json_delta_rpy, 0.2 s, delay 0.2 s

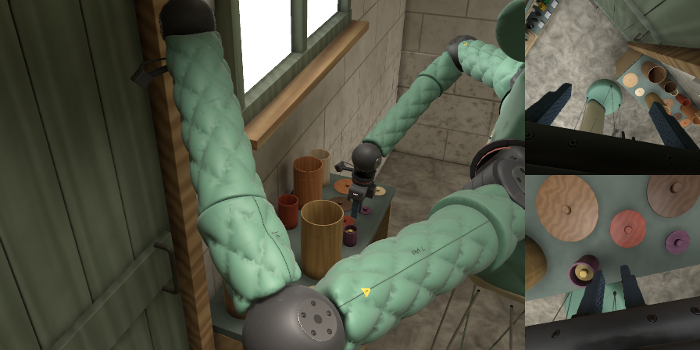R 528 -256 91, 10 1 -99, 5 -100 0, 24. L 564 459 717, 0 0 -100, 58 -81 0, 110. Camera 22 1157 1220, 43 -71 -55, -87 -49 -4

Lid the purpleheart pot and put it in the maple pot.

{"right": {"position": {"x": 3.9, "y": -36.4, "z": -16.1}, "rotation": {"roll": 0.3, "pitch": -3.6, "yaw": 2.2}}}
